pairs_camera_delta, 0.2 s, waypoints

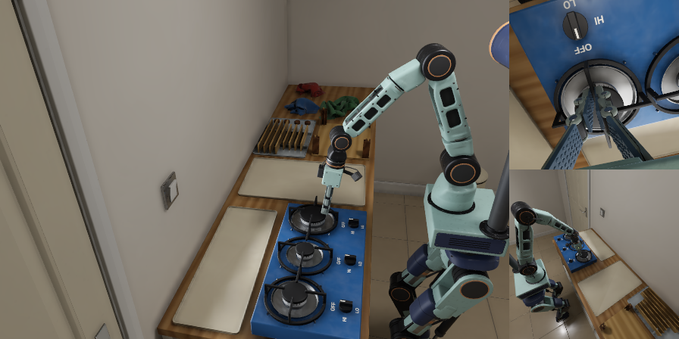R 254 138 1496, -8 85 52, -26 49 -83, 5. Base. Camera 1886, -5 -86 -51

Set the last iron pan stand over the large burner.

position x=+0 y=+0 z=+0 rotation rx=+0.1 ry=-0.2 rz=+0.3 grip=-5 | base forward=+0 left=+1 turn_left=+0.0
